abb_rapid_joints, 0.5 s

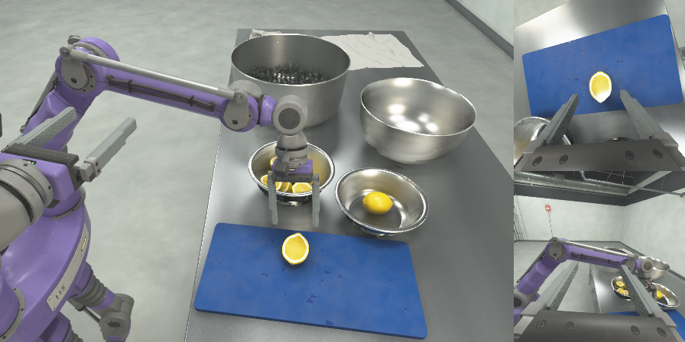R joints 33 -14 88 87 111 87, 332 -123 1354, 20 98 -7, 98 -20 -4, 80. L joints -8 38 96 18 78 84, 634 5 1016, 9 -33 -94, -97 18 -16, 80. Torso joints 331. Camera 559 -545 1639, -1 75 -66, 100 2 1
T_ROB_R: MoveAbsJ [32.5,-14.2,87.8,86.7,110.7,86.8], vmax, fine, tool0;
T_ROB_R: g_MoveTo 80.0;
T_ROB_L: MoveAbsJ [-8.5,37.6,96.3,18.3,78.3,83.9], vmax, fine, tool0;
T_ROB_L: g_MoveTo 80.0;
Set_torso [330.9];

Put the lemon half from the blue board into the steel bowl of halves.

T_ROB_L: MoveAbsJ [-8.8,37.9,96.7,17.7,78.3,84.3], vmax, fine, tool0;
